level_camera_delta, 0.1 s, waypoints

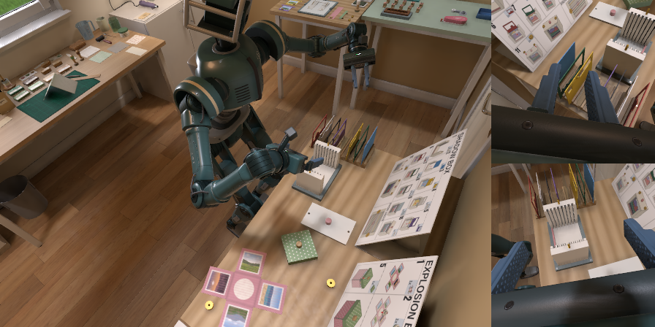R 90 699 596, 58 56 59, 76 -11 -64, 110. L 351 733 946, -1 54 -84, -96 23 16, 29. Base. Camera 1011, -9 77 63, 99 12 0

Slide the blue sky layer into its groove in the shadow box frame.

R503557445491504513500 L503555443519521503489 B500500500
